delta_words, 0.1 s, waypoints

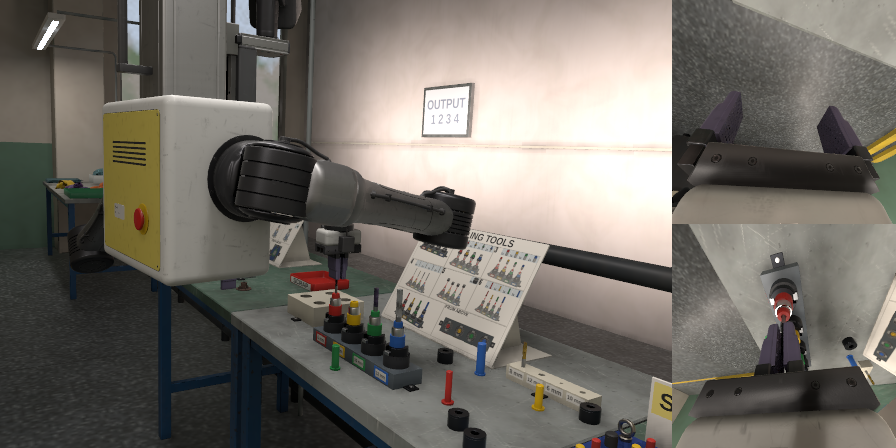R 14 287 1307, 0 100 0, 88 0 48, 5. L -285 340 1414, 0 100 0, 62 0 -79, 94. Base. Camera 458, 0 13 99, 100 -4 0

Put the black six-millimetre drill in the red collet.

R down 7 tipnear 1 close 5 L up 1 B500500500
